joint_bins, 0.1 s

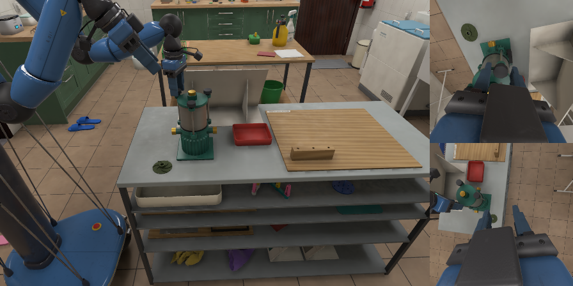R joints -18 23 123 0 -110 0, 569 -61 450, 54 17 -82, 30 -95 0, 49. L joints -3 26 84 0 -111 164, 584 192 260, 0 0 -100, 32 95 0, 43. Torso joints 831. Base. Camera 729 -718 682, -1 80 -59, 100 0 -1

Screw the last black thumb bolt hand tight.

128 128 128 128 128 128 132 128 128 128 128 128 129 118 128 128 128 128
